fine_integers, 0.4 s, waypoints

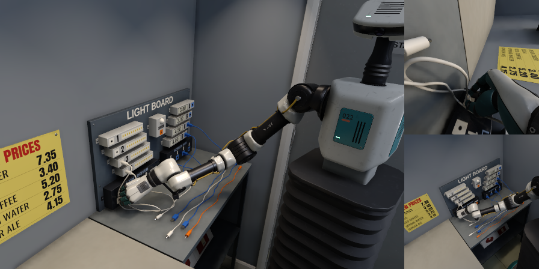R 483 -617 45, 25 -73 -64, 95 32 0, 2, tips 13 34 124, 16 59 125, 7 44 68, -10 41 60, -22 40 54. Base. Camera 900 194 701, -66 -65 -38, -71 70 6
48305,-61673,4487,13704,19099,-6447,213,1324,3431,12384,1620,5870,12496,684,4419,6842,-982,4117,6020,-2183,4025,5398,0,0,0

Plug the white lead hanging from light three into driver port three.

47916,-60579,4015,13777,18926,-5886,1002,1517,2940,12474,1519,6397,12537,615,4458,7269,-985,4039,6599,-2186,3997,5759,-3,3,1
